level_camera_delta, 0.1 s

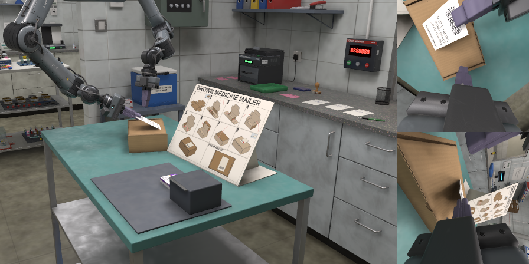R -250 434 1623, 88 45 15, 44 -89 8, 0. L -230 409 1739, -12 97 -22, -93 -2 37, 0. Base. Camera 560, 0 29 96, 100 -1 0

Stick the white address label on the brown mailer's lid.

R494513499500500500499 L524513459504511496500 B500500500
